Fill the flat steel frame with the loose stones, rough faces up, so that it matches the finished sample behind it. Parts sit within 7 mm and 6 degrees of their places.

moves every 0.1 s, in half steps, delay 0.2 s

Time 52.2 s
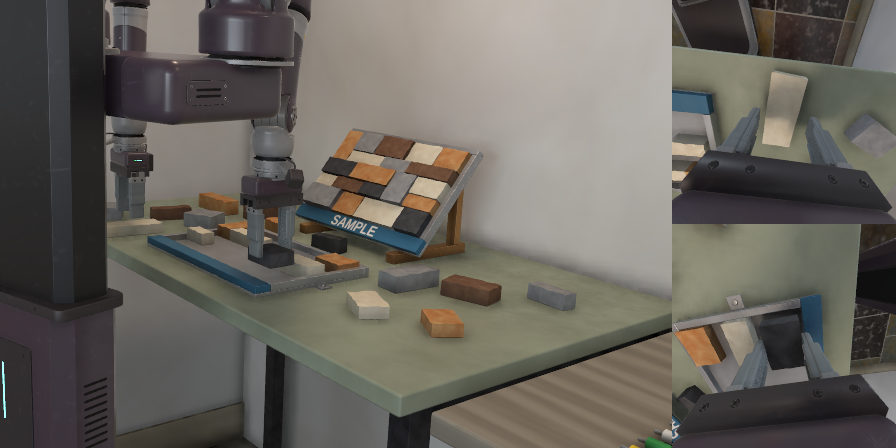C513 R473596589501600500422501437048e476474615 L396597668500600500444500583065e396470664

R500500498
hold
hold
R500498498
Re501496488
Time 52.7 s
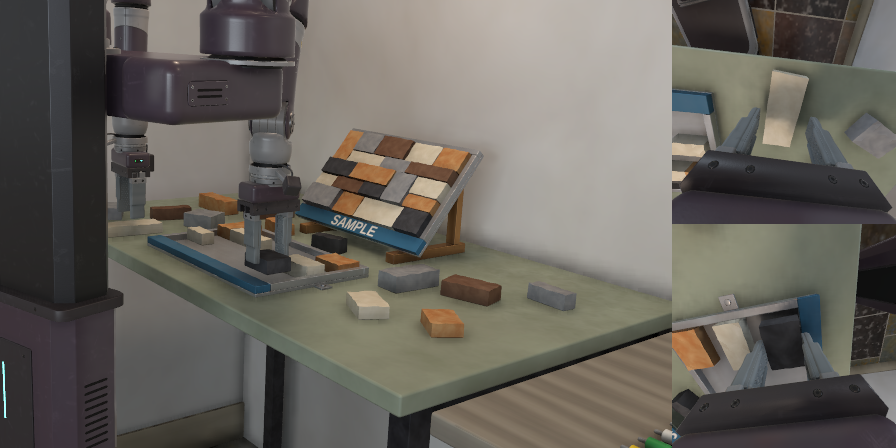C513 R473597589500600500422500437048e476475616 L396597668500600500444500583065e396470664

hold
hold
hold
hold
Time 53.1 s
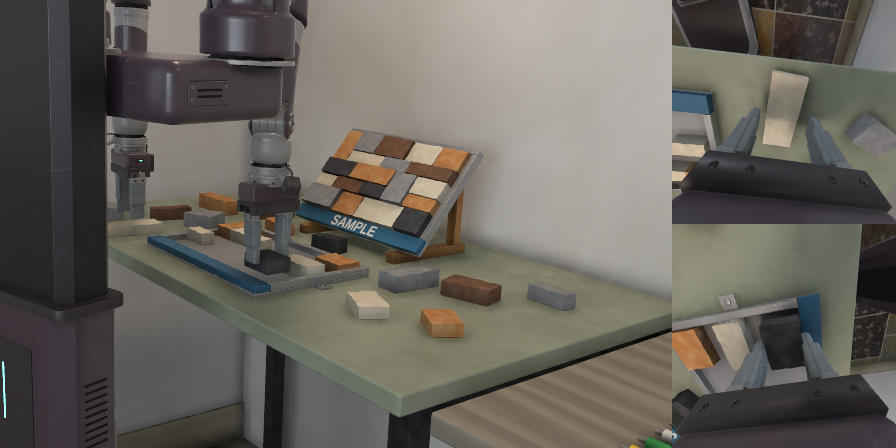C513 R473597589500600500422500437048e476475615 L396597668500600500444500583065e396470664

hold
R502498496 L502496496
R504500494
hold
L502498498
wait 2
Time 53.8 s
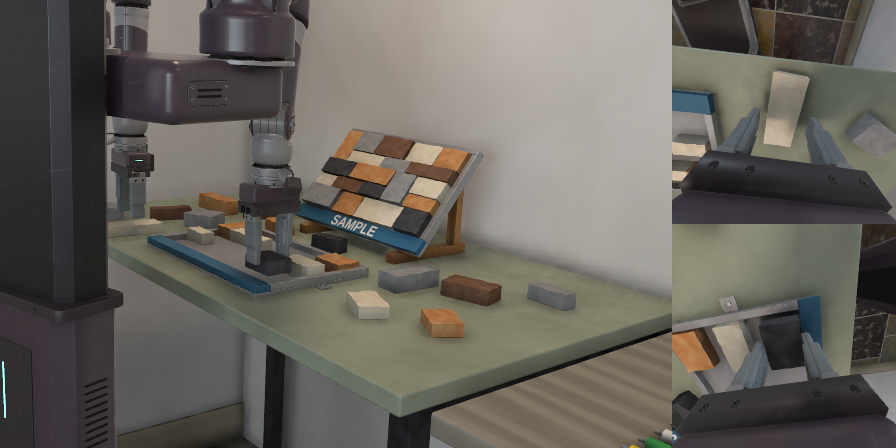C513 R473597588500600500422500437048e477475615 L397597668500600500444500583065e396470664

R502500498 L500506496
R504506496 L502516496
R504512494 L502520496
R502514496 L502520498
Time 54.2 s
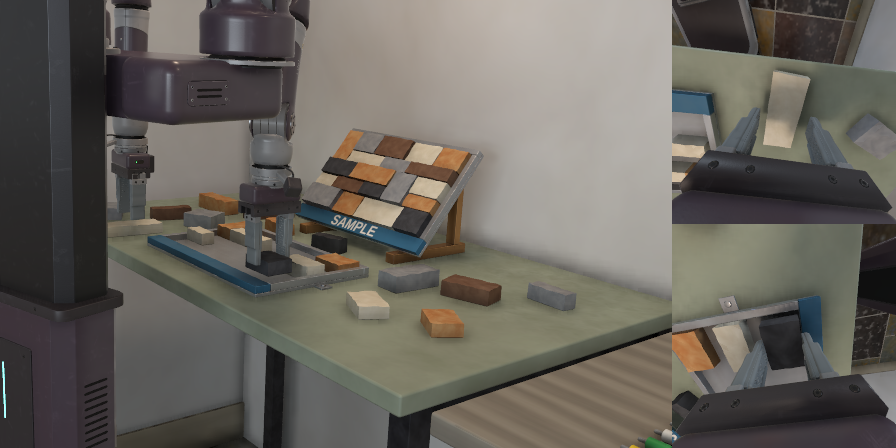C513 R474598588500600500422500437048e477476615 L397598668500600500444500583065e396471664

R500510494 L500516498
R500506494 L500508498
R499506492 L500502498
R499506492
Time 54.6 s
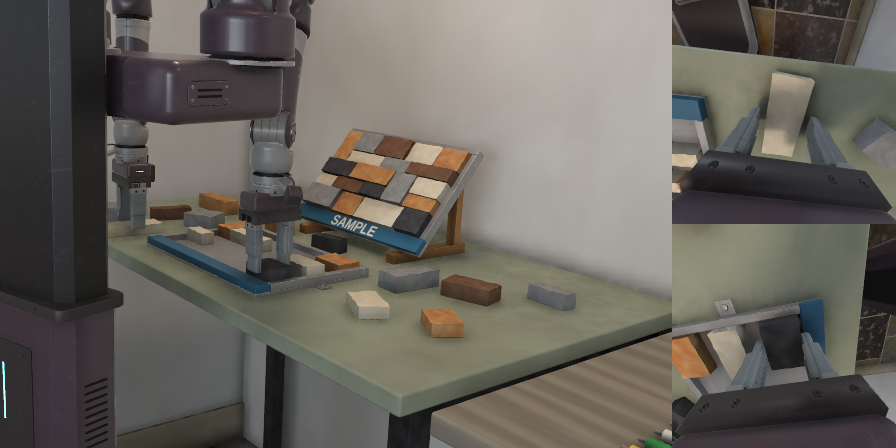C513 R474601588500600500422500437048e477479615 L397603668500600500444500583065e396475665

R500502494e501504492
R502500494500500500500 L502498496
R502500494
hold
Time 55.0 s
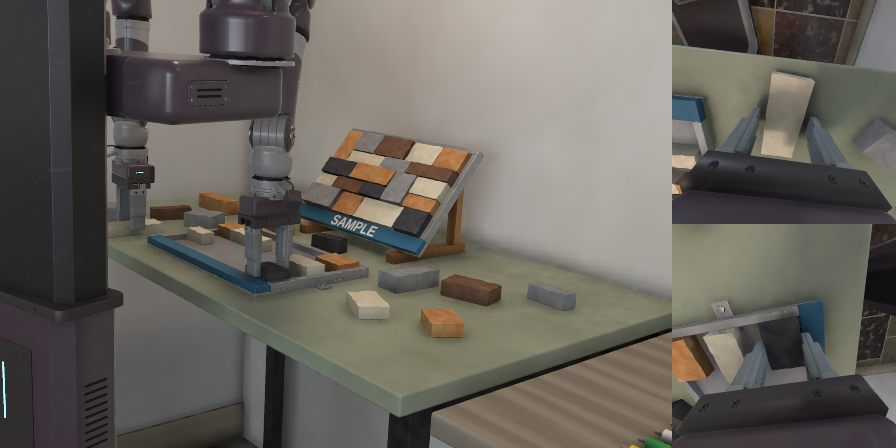C513 R474602587500600501422501437048e477481615 L397603668500600500444500583065e396476665

L500498498502500502470
hold
L502498496500500500500
hold
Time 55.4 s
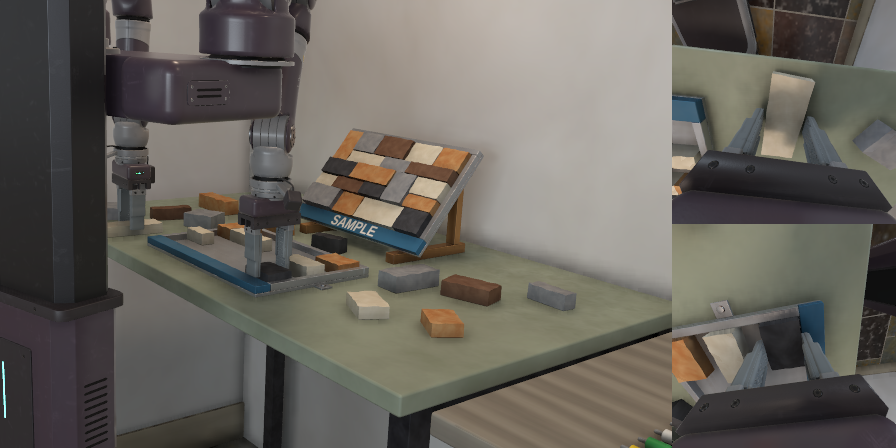C513 R474602587500600501422501437048e478481615 L397603668500600501444499583048e397476665

hold
hold
R500498494
R497500492500500500515 L500498498
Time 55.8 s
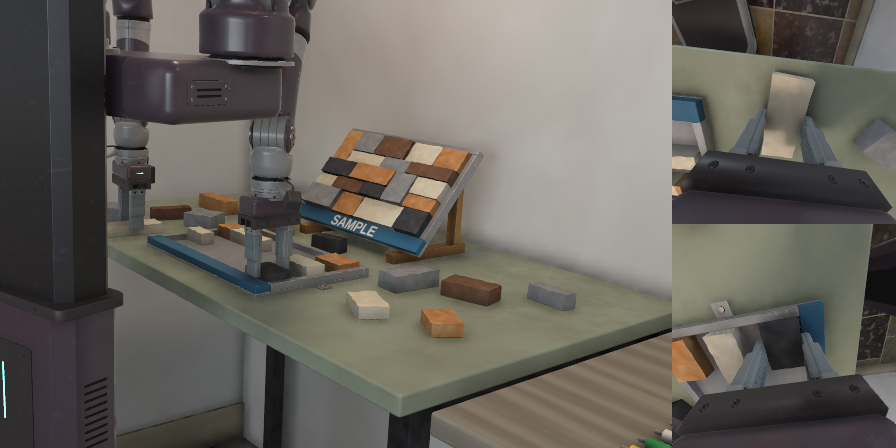C513 R474602587500600501422501437048e478481615 L397603668500600501444499583048e397476665

R499500492500500500508
R500494496 L500494498
R502476500 L504472494500502500500
R510456495 L511448487500504500500
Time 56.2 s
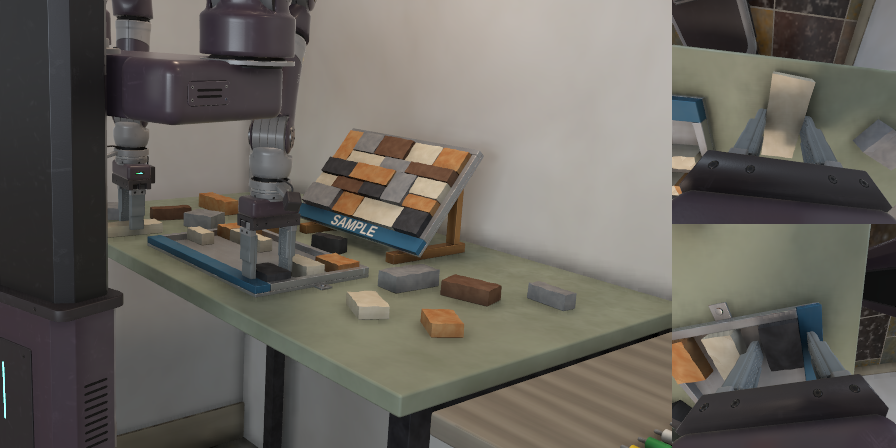C513 R473602586500600501422501437063e477482615 L397603668500600501444499583049e397476665

R538452473500506500514 L533434465500516500500
R570460450500512500509 L560432439500530500500
R593474435500518500500 L582448417500546500500
R605486428498524500500 L593466407498560500500
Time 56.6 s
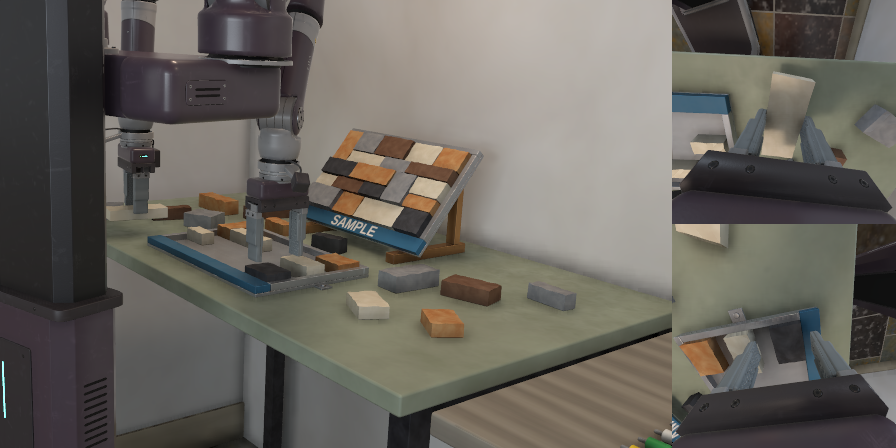C513 R479593583500600501420501440076e484474613 L402592663500600501452499588049e400467662

R607492426498528500500 L597482400498572498500
R607496426500528498500 L596494398498580498500
R604498424498530498500 L594498398498582498500
R606500424498532498500 L594498398498582498500
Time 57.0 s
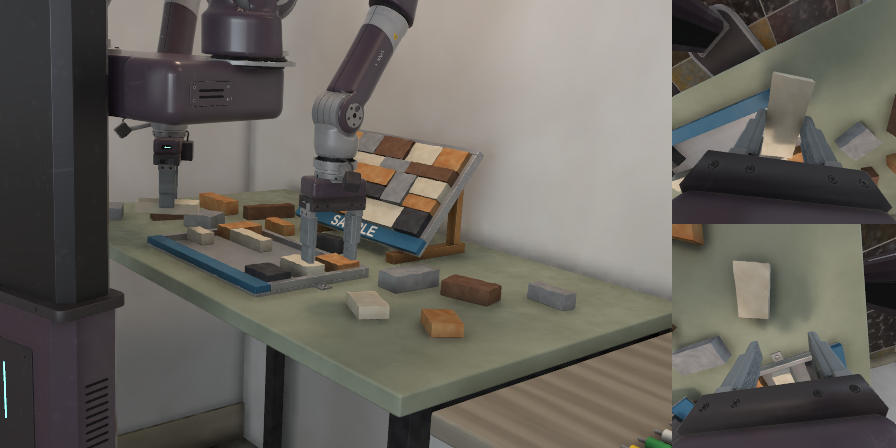C513 R502590568499600501411499455065e522470591 L423586642499600501498499600049e423459650

R607504426498530498500 L596500398498578496500
R605508428498526498500 L595506402498572496500
R595514435498522498500 L586514413498560498500
R580518446498516498500 L571520426498544498500
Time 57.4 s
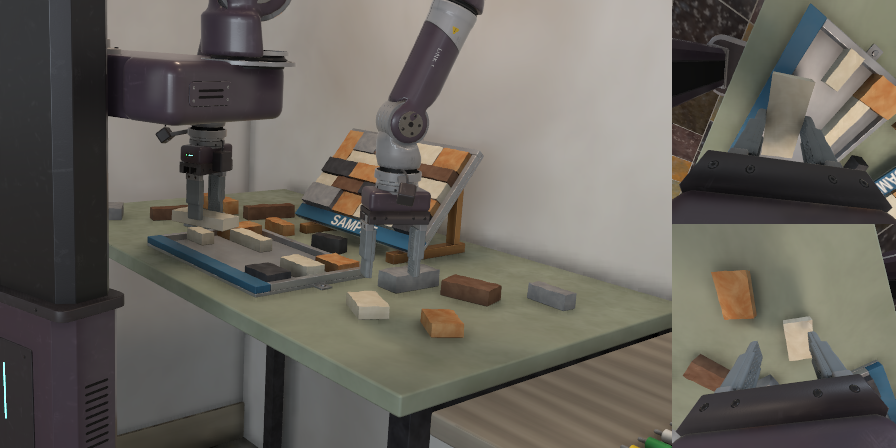C513 R529592550499600501402499478065e542465551 L447587617500600501561499579049e451460619

R555520464498510498500 L548522450498526498500
R533520479 L526522472498514498500
R515514491 L511516489
R504506496500502498500 L504506498500502498500
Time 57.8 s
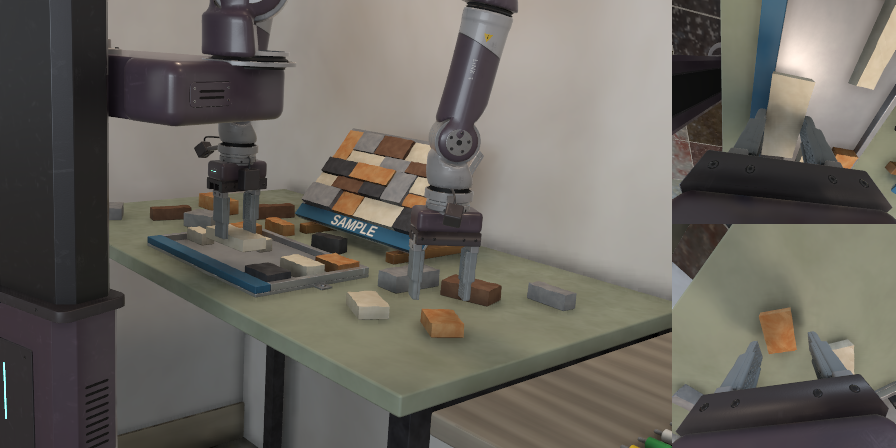C513 R542596541499600500401499486065e544467542 L458591606500600501577499564049e457464607

L500500498
L498498498
hold
hold
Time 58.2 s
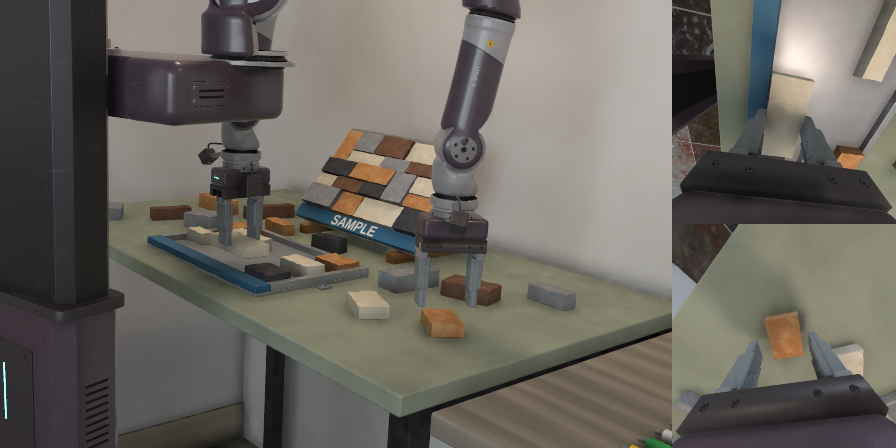C513 R543598540500600500401500487065e545470540 L459593605501600500578499562049e458466606

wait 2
R496498500
R494498502 L494498500
R494496502
R496496500
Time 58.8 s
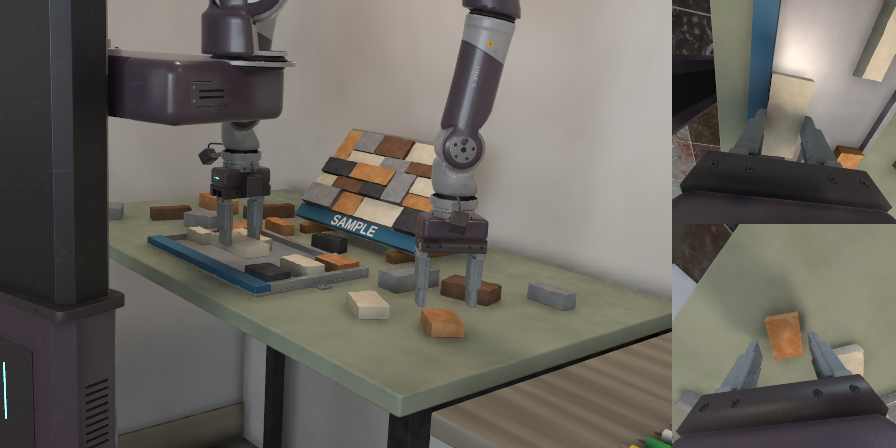C513 R543598540500600500401500487065e545470540 L459593605501600500578499563049e458466606

hold
hold
R498508500 L498502500
R498518500 L498506500
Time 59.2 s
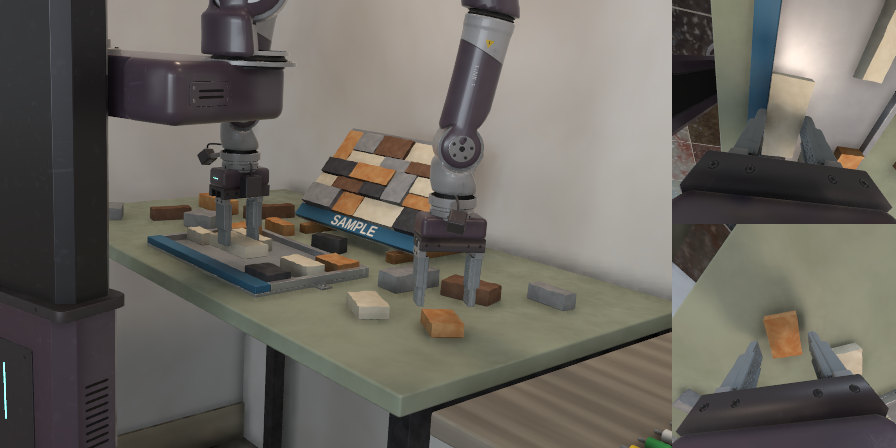C513 R543597541500600500401500487065e545470541 L459594605501600500578499563049e458467606

R498522500 L498512498
R498520500 L498518498
R498514500 L496520500
R498508498 L496516500
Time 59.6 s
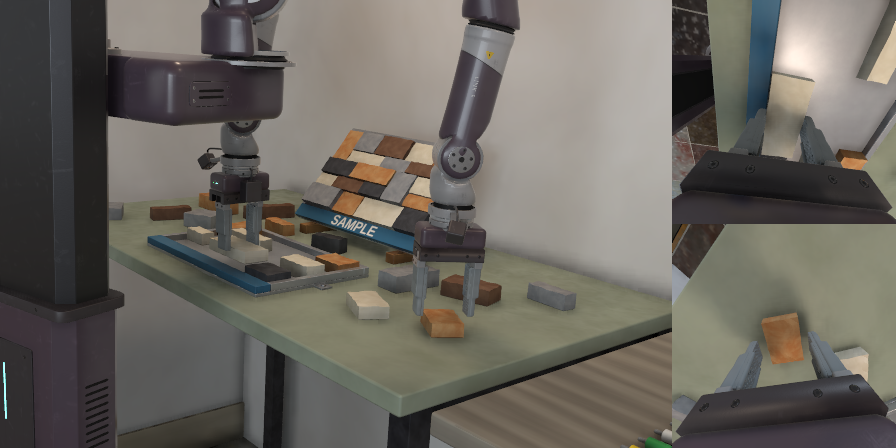C513 R543602541499600500401499487065e545473541 L459596605501600500578499563049e459469606

L498510496
R498498500 L498506494
L498504494
L496504494
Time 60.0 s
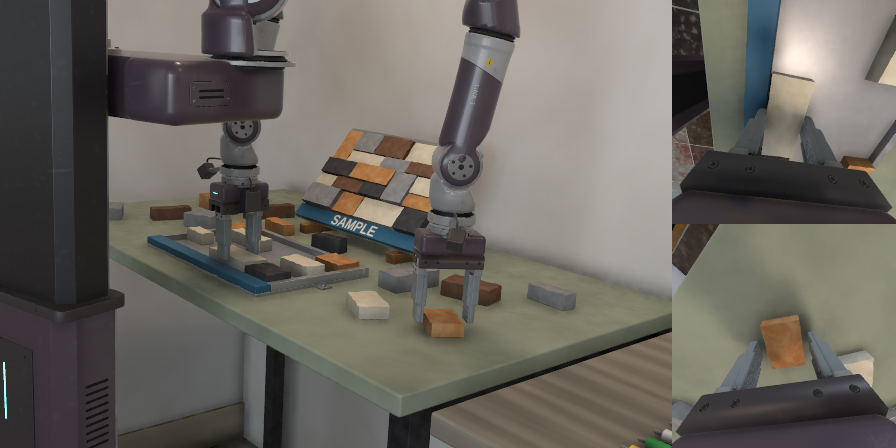C513 R543604541500600500401500487065e546476541 L459600605501600500578499563049e460473606

L496502496
hold
L498498500
hold
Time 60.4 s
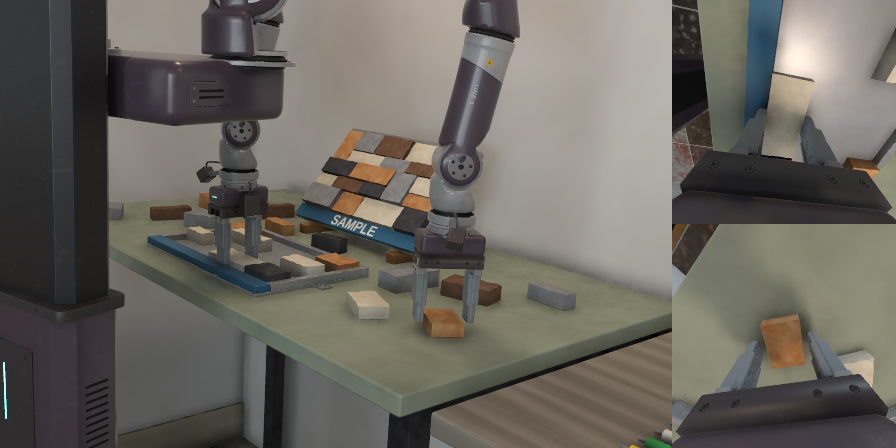C513 R543604541500600500401500487065e546476541 L458602604501600500578499563049e460475605

R496498498500500500470
hold
R498498500
hold
hold
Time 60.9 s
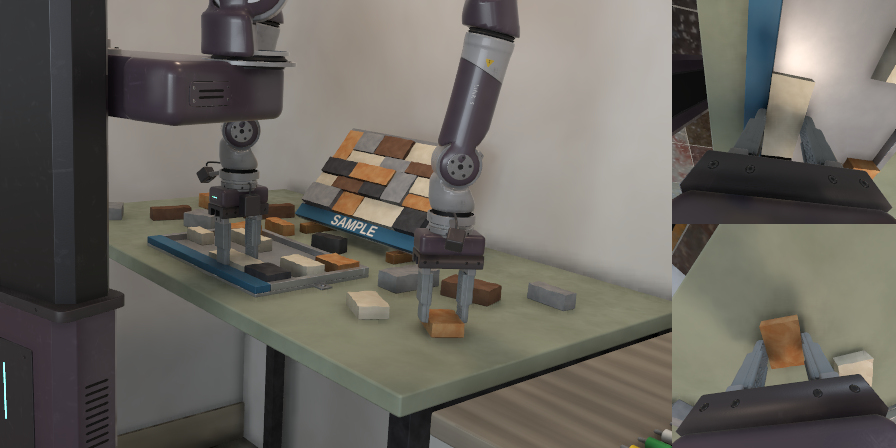C513 R543604541500600500401500487048e546476541 L458602604501600500578499563049e460475605

hold
L498498500500500498514
L498498500500500498508
L498500500500500500500
L496500498
R496486502 L496486498
